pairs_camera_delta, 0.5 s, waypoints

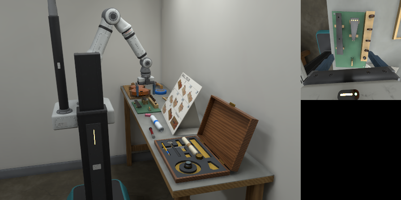R -33 -45 1799, -1 94 34, 94 -11 33, 110. Base. Camera 582, -1 -96 -29

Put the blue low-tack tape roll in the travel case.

position x=+52 y=-51 z=+174 rotation rx=-1.1 ry=+3.0 rz=+0.5 | base forward=+0 left=+0 turn_left=+0.0
